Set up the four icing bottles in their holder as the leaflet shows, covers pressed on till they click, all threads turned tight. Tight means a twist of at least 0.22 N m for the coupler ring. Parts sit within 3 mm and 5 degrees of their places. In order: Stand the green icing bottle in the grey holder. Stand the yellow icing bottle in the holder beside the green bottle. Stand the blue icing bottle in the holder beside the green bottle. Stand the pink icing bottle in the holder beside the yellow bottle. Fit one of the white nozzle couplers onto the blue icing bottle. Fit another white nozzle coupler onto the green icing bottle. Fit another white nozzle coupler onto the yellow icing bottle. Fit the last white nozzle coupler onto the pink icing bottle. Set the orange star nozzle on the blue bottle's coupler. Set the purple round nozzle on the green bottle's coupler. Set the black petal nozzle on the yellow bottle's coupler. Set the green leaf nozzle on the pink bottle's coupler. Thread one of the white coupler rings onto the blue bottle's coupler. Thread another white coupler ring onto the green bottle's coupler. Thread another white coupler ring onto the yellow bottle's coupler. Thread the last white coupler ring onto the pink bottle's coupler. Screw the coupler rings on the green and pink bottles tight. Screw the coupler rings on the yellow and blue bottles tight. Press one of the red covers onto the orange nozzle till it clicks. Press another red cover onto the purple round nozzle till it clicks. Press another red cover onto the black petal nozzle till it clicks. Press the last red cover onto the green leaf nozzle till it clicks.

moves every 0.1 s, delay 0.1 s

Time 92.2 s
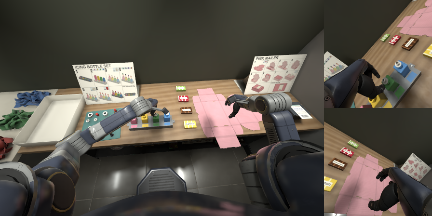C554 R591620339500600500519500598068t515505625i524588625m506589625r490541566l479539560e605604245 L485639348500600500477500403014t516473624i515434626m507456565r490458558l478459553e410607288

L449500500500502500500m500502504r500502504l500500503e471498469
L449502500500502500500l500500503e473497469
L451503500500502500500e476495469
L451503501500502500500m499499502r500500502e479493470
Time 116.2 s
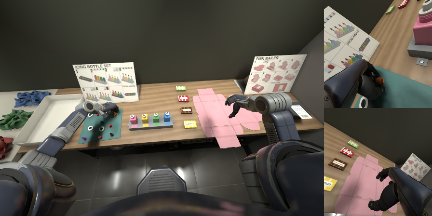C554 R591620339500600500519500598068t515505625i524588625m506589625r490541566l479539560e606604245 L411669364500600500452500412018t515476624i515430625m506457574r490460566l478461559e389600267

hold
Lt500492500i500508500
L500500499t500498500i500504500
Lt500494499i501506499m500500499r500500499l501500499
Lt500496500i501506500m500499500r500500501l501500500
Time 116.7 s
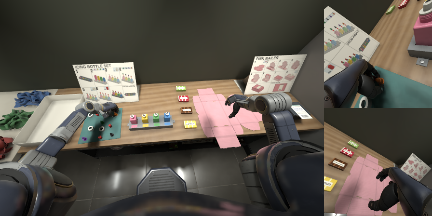C554 R591620339500600500519500598068t515505625i524588625m506589625r490541566l479539560e606604245 L411669364500600500452500412011t515472624i515436625m506457574r490460566l478461559e389600267

Lt500497500i500504500r500500501
Lt500498500i500504500r500500501
Lt500499500i500502499r500500499
Lt500495499i501506498m500500498r500500498l500500499
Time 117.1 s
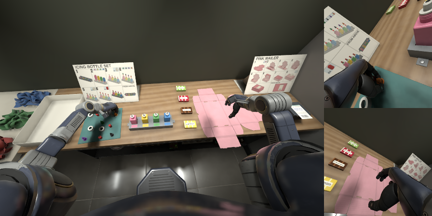C554 R591620339500600500519500598068t515505625i524588625m506589625r490541566l479539560e606604245 L411669364500600500452500412007t515470624i516439626m506456574r490460566l479461559e389600267

Lt500491497i501509497m500500497r500500497l500500497
Lt501491497m500500497r500500497
L500498499t501490497i501509497m500500497r500500497l501500497
L501489499m500500497r500500497
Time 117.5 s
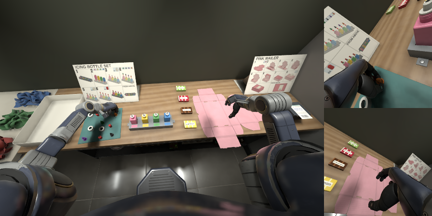C554 R591620339500600500519500598068t515505625i524588625m506589625r490541566l479539560e606604245 L411669364500600500452500412005t515468624i516440625m506456571r490460563l479460557e389600267

L505478499i502510497m500500497r500500497l501499498
L515468497m500500497r500500497l500500498e490487499
L526463495500501500500m500500497l500500498e490485501
L535466494m500500497r500499497l500500498e493488503
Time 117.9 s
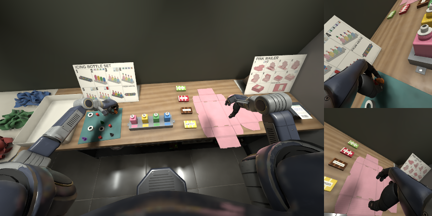C554 R591620339500600500519500598068t515505625i524588625m506589625r490541566l479539560e606604245 L418657363500600500451500413005t515468624i516441625m507455567r490460560l479460553e385596266

L541471494
L545476493t501490497m500500497l500499498
L546480493500501500500r500499499
L547483492e505497517
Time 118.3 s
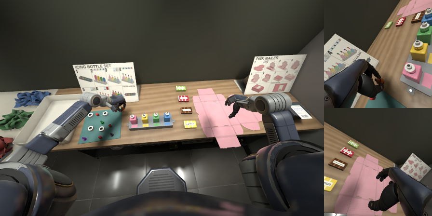C554 R591620339500600500519500598068t515505625i524588625m506589625r490541566l479539560e605604245 L437646360500600500450500413005t515468624i516440625m507455564r490459557l479459551e385594270

L548485492
L548486492m500499499r499499499l500499500
L549488492
L549490492500501500500e517501526
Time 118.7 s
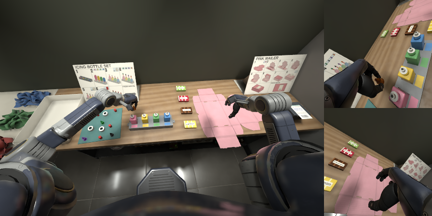C554 R591620339500600500519500598068t515505625i524588625m506589625r490541566l479539560e605604245 L458640357500600500450500413006t515468624i516440625m507455563r490458556l478458551e390594279

L549491492e519500528
L549492492e523501528
L550493492e526502528
L550495492e529501527
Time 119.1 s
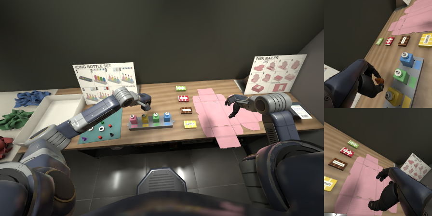C554 R591620339500600500519500598068t515505625i524588625m506589625r490541566l479539560e605604245 L478637354500600500449500414006t515468624i516440625m507454563r490458556l478458551e397595288

L549496492500501500500e532501526
L546498492e532501523
L542501493e531500520
L532503495
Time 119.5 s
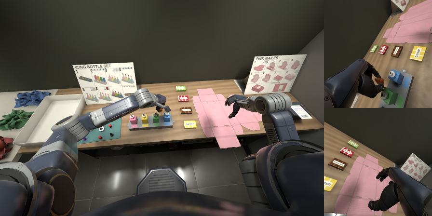C554 R591620339500600500519500598068t515505625i524588625m506589625r490541566l479539560e605604245 L501636351499600500449499414006t515468624i516440625m507454563r490458556l478458551e414595302

L521505495501501499500
L509505497
L502504498
L499502499
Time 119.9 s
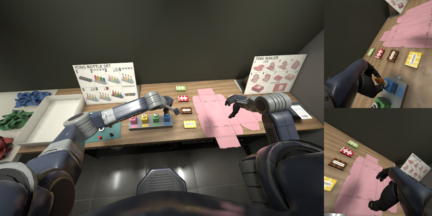C554 R591620339500600500519500598068t515505625i524588625m506589625r490541566l479539560e605604245 L507638350500600500448500415006t515468624i516440625m507454563r490458556l478458551e418596303

hold
hold
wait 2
L498499499
L497500498
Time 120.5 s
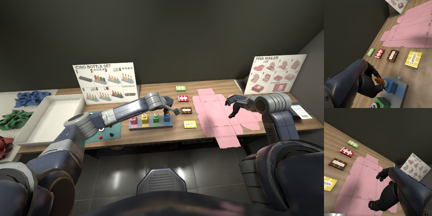C554 R591620339500600500519500598068t515505625i524588625m506589625r490541566l479539560e605604245 L507638350500600500448500415006t515468624i516440625m507454563r490458556l478458551e418596303

L498500498
hold
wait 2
L499500498
L498502497
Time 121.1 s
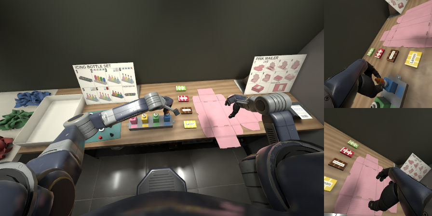C554 R591620339500600500519500598068t515505625i524588625m506589625r490541566l479539560e605604245 L507639350500600500448500415006t515468624i516440625m507454563r490458556l478458551e418596302

L498504498
L499505499
L499505499
L499505499
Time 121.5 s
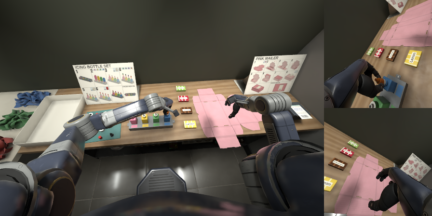C554 R591620339500600500519500598068t515505625i524588625m506589625r490541566l479539560e605604245 L507641349500600500448500415006t515468624i516440625m507454563r490458556l478458551e418598302

L499505499
hold
Lt502490497r500499499
hold
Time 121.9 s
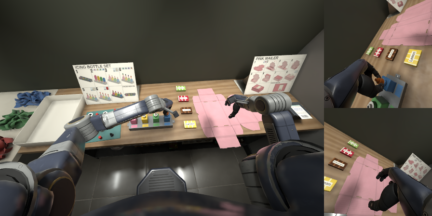C554 R591620339500600500519500598068t515505625i524588625m506589625r490541566l479539560e605604245 L507642349500600500448500415006t515468624i516440625m507454563r490458556l478458551e418598301

hold
Lt501494498i501506498
Lt500499500i500501500
L499498499t499501500i500499500
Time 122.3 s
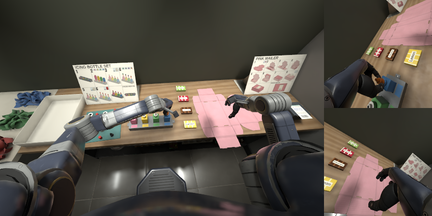C554 R591620339500600500519500598068t515505625i524588625m506589625r490541566l479539560e605604245 L507642349500600500448500415007t516469624i516440625m507454563r490457556l478458551e418598301

Lt500502500i500498500
L499497499t500503500i500497500
L499494499t500506500i500493500m500500502r500501502l500501501
L500485499i499493500m500502506r500503503l500500503
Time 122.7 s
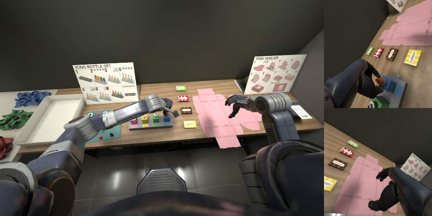C554 R591620339500600500519500598068t515505625i524588625m506589625r490541566l479539560e605604245 L507641349500600500448500415011t516471624i516437625m507454563r490457556l478458551e418598301

L497477498m500502507r500502506l500501504e498488508
L485472495499499500500m500501508r500501504l501503504
L471471492r500500503l501502505
L459479489500499500500m500500503r500500502
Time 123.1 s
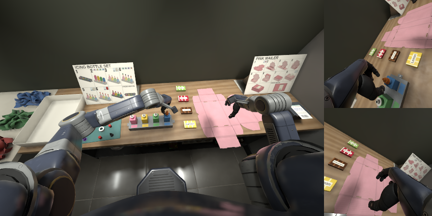C554 R591620339500600500519500598068t515505625i524588625m506589625r490541566l479539560e605604245 L500629348500600500449500414017t516476624i515431625m507456572r490460562l478461556e412594302

L451490487m500500502r500500502e463499474
L449497486500499500500r500500502l500500502e462500468
L449500487r500500502e465501463
L450502487499499501500r500500502e468502459
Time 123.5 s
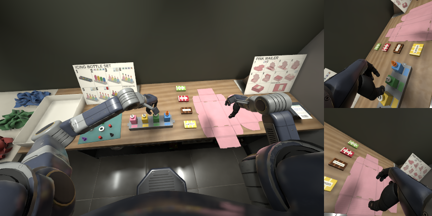C554 R591620339500600500519500598068t515505625i524588625m506589625r490541566l479539560e605604245 L479627343500600501450501413017t515476624i515431625m507457574r490460564l478461559e396594287

L450503487499498501500e471501456
L451505486t500500501r500500501e474499454
L451506487500499500500e477497452
L450506487500499500500e481495452
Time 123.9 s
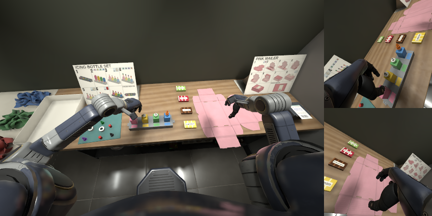C554 R591621339500600500519500598068t515505625i524588625m506589625r490541566l479539560e605604245 L460629338500600500452500412018t515476624i515431625m507457574r490460566l478461560e387595272

L450507487e485494452
L451508487500499500500e490492454
L451509487500498500500
L451510487
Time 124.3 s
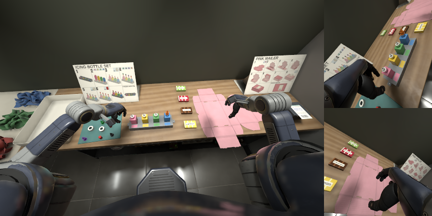C554 R591620339500600500519500598068t515505625i524588625m506589625r490541566l479539560e606604246 L438632333500600501453501411018t515476625i515431625m507457574r490460566l478461560e380592250

L451510487499499500500
L452511488
L452512488500499501500
L452513487500498501500
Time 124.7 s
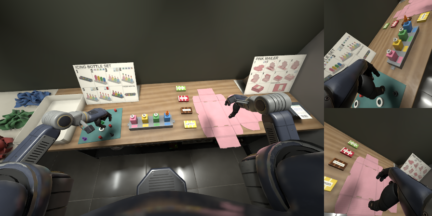C554 R591620339500600500519500598068t515505625i524588625m506589625r490541566l479539560e606604246 L416637328500600500455500411017t515476625i515431625m507457574r490460566l478461560e379589233

L452514487e504496481
L453515488500499500500e503497486
L453516488500499500500
L454518488500499500500
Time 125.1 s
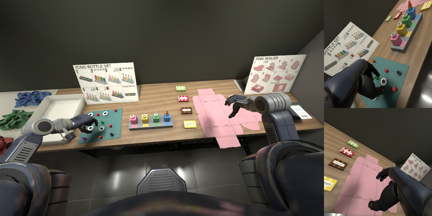C554 R591620339500600500519500598068t515505625i524588625m506589625r490541566l479539560e606604246 L392645322500600500457500410017t515476625i515431625m507457574r490460566l478461560e382589223

L456520488
L460522489500499501500
L466524490e502506504
L477522493500499501500e501505505
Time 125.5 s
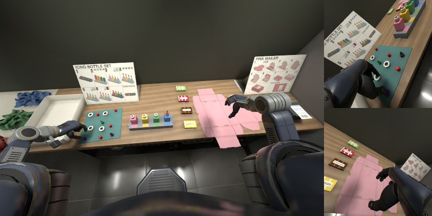C554 R591620339500600500519500598068t515505625i524588625m506589625r490541566l479539560e606604246 L374655317500600500459500409017t515476625i515431625m507457574r490460566l478461560e384592223

L488519496500499500500
L496512498
L499506499
hold
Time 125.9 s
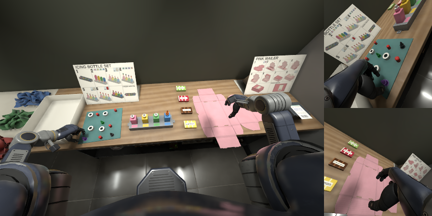C554 R591620339500600500519500598068t515505625i524588625m506589625r490541566l479539560e606604246 L371661317500600500459500409017t515476625i515431625m507457574r490460566l478461560e385594224

hold
hold
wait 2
L502499500
hold
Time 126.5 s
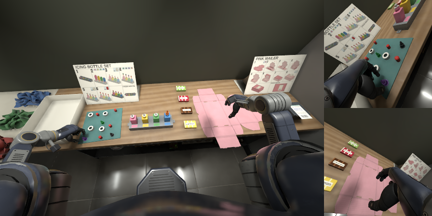C554 R591620339500600500519500598068t515505625i524588625m506589625r490541566l479539560e606604246 L371661317500600500459500409017t515476625i515431625m507457574r490460566l478461560e385594224

hold
hold
L501509499
L501518500
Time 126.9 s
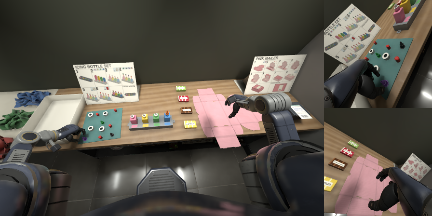C554 R591620339500600500519500598068t515505625i524588625m506589625r490541566l479539560e606604246 L372663317500600500459500409017t515476625i515431625m507457574r490460566l478461560e386595225

L501519500
L501514499
L500507499
hold
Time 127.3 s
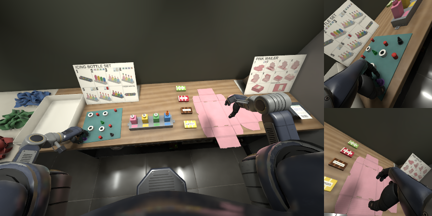C554 R591620339500600500519500598068t515505625i524588625m506589625r490541566l479539560e606604246 L372669317500600500459500409017t515476625i515431625m507457574r490460566l478461560e387598226

hold
Lt500495500i500504500
L499500498t499489500i500511500
Lt500495499i500504499l501500499
Lt500497500i500502500l501500500
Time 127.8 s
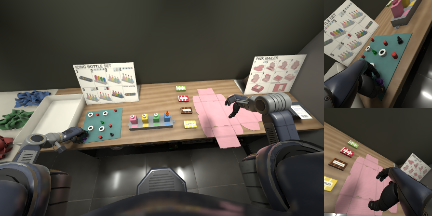C554 R591620339500600500519500598068t515505625i524588625m506589625r490541566l479539560e606604246 L371669317500600500459500409008t515469625i515437626m507457574r490460566l478461560e387598226

Lt500498500i500502500
Lt500494499i500507499m500500499r500500499l500500499
Lt501490497i502511497m500500497r500500497l500500497
Lt501488496i502511496
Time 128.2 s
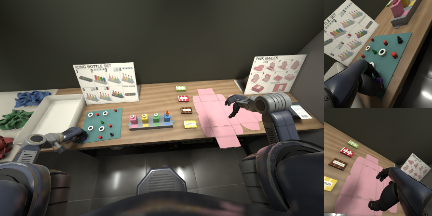C554 R591620339500600500519500598068t515505625i524588625m506589625r490541566l479539560e606604246 L371669317500600500459500409005t515468625i515439625m507456573r490460565l479461559e387598226

Lm500500497r500500497l501500497
Li501511497m500500497r500500497
L501498500m500500497l501499498
L502489500m500500497r500500497l500499498e496493497
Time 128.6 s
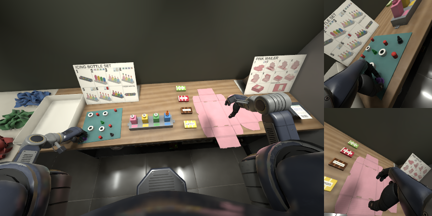C554 R591620339500600500519500598068t515505625i524588625m506589625r490541566l479539560e606604246 L372669317500600500459500409004t515466624i515439625m507456569r490460561l479461556e387598226

L506478500e494488493
L517469503m500500497r500499497l500500498
L529466507
L537469509m500500497r500499498l500499498
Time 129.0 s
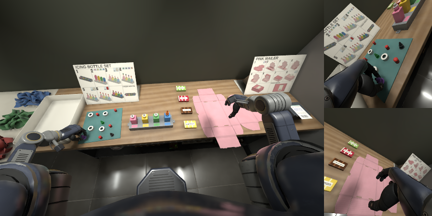C554 R591620339500600500519500598068t515505625i524588625m506589625r490541566l479539560e606604246 L377659318500600500459500409004t515467624i515439625m507456566r490459558l479460553e385593223

L542474510500499500500e494490499
L544478511e493491504
L546481512m500499498r500499499l500499499e494495509
L547484512
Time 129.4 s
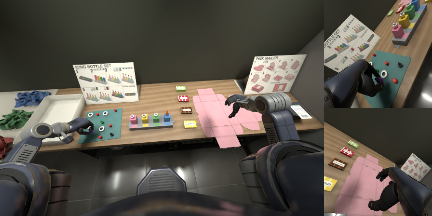C554 R591620339500600500519500598068t515505625i524588625m506589625r490541566l479539560e606604246 L393649323499600500460500408004t515466624i515439625m507456564r490459557l478459552e383590223

L548486511
L548487512r499499499
L548488512
L548490512
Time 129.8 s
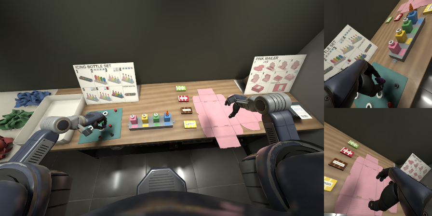C554 R591620339500600500519500598068t515505625i524588625m506589625r490541566l479539560e606604246 L414643328500600500460500408004t515466624i515439625m507455562r490458556l478458551e381591231

L548491512
L548492512e504510538
L548493512
L549493512
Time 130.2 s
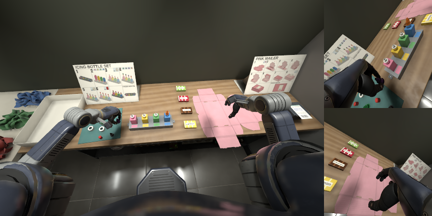C554 R591620339500600500519500598068t515505625i524588625m506589625r490541566l479539560e605604246 L438638335500600500460500408004t515466624i515439625m507455562r490457556l478458551e383597250

L549494512
L548495512
L548496512e521506546
L549496512e523503546
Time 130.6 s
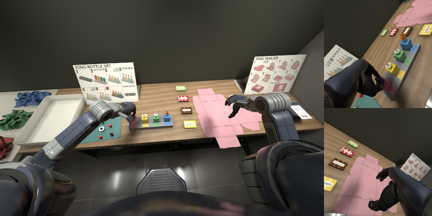C554 R591620339500600500519500598068t515505625i524588625m506589625r490541566l479539560e605604245 L460636340500600500460499408004t515466624i515439625m507455562r490457556l478458551e391602270

L548497511e527502544
L546500511e529502539
L542501510e529500533
L532503507e523500523
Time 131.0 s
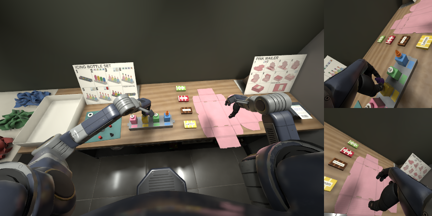C554 R591620339500600500519500598068t515505625i524588625m506589625r490541566l479539560e605604245 L481635346500600499460499408004t515466624i515439625m507455562r490457556l478458551e404602287

L521505504e516501513
R499499498 L509505502
L502504499
L499502498
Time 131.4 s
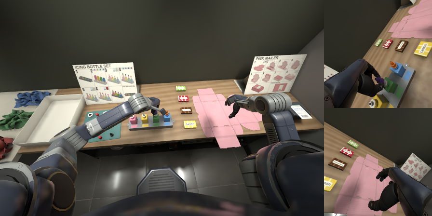C554 R591620339500600500519500598068t515505625i524588625m506589625r490541566l479539560e605604245 L489637348500600500460500408004t515466624i515439625m507455562r490457556l478458551e408602291

hold
hold
hold
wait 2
L498500499
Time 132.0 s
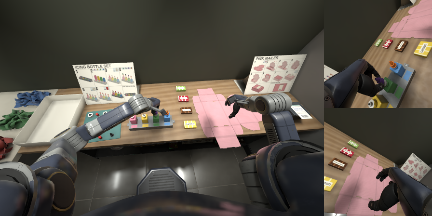C554 R591620339500600500519500598068t515505625i524588625m506589625r490541566l479539560e605604245 L489638348500600500460500408004t515466624i515439625m507455562r490457556l478458551e408603290

hold
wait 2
L499499498
L498500498
L498502498
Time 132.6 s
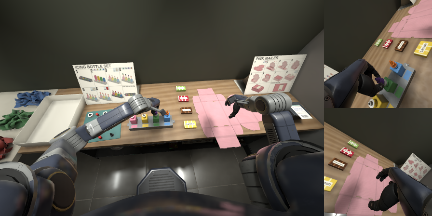C554 R591620339500600500519500598068t515505625i524588625m506589625r490541566l479539560e605604245 L488638348500600500460500408004t515466624i515439625m507455562r490457556l478458551e408603290

L498504498
L499505499
L499505499
L500505499
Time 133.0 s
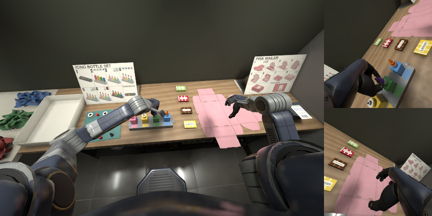C554 R591620339500600500519500598068t515505625i524588625m506589625r490541566l479539560e605604245 L488640347500600500460500408004t515466624i515439625m507455562r490457556l478458551e408604289

L499505499
L499504498
hold
hold
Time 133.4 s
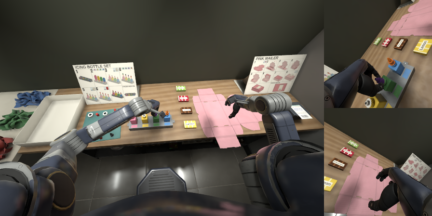C554 R591620339500600500519500598068t515505625i524588625m506589625r490541566l479539560e605604245 L488642347500600500460500408004t515466624i515439625m507455562r490457556l478458551e408605288

L499499499t501492498i502510497
L499498499t501497499i501504499
Lt500501500i500499500
L500498499t500502500i499498500
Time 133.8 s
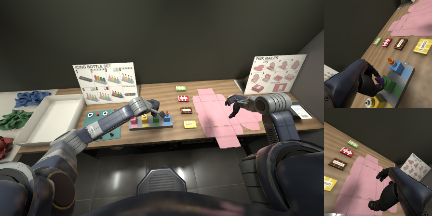C554 R591620339500600500519500598068t515505625i524588625m506589625r490541566l479539560e605604245 L488642347500600500460500408006t515467624i516439626m507455562r490457556l478458551e408605288

L500497499t500503500i499497500
L499494499t500504500i500496500
L499486499t500506500i500493500m500501504r500500503l501502502
L497478498t500505500r500501503l500501503e497490509
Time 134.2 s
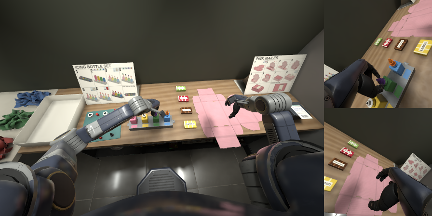C554 R591620339500600500519500598068t515505625i524588625m506589625r490541566l479539560e605604245 L488640347500600500460500408011t515471624i515435626m507455562r490457556l478458551e408604289

L487475495500499500500t500504500i500497500m499500506r500502507l501502506e490490503
L475477491500498500500m499500506r500501504l500500504e483493491
L463487487500498500500m499500506l500500502e476499476
L454499484500498500500m500500502r500500502l500500502e473504463
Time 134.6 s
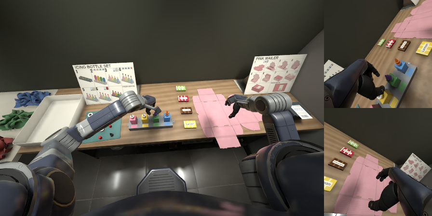C554 R591621339500600500519500598068t515505625i524588625m506589625r490541566l479539560e605604245 L478630344500600500462500407018t515476624i515430626m506456571r490459562l478460556e400601285

L452506483500497500500m500500502e474505455
L452508484500497500500m500500502r500500502e477503453
L453510484499497500500r500500502l501500501e480501451
L454512484499497500500m500500502e483498451
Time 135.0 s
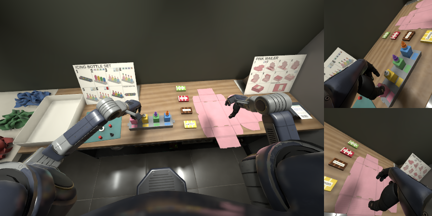C554 R591620339500600500519500598068t515505625i524588625m506589625r490541566l479539560e605604245 L457633338500600500467500406018t515476624i515430626m506456573r490459564l478460558e390603264

L454513484500498500500
L454514484500498500500r500501501l500501501
L454516485500497500500
L455518485499497501500
